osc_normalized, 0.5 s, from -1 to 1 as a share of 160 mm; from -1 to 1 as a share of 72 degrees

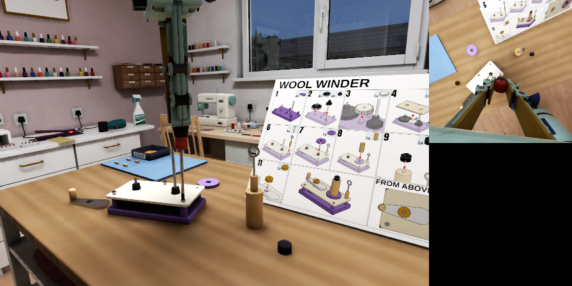R 609 12 219, 0 0 -100, -66 -75 0, 31. Base. Camera 208 -296 270, 84 49 -22, 50 -87 -4

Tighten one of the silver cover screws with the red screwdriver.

[-0.013, -0.011, 0.000, 0.000, -0.002, -0.614, 1.00, 0.000, 0.000, 0.000]
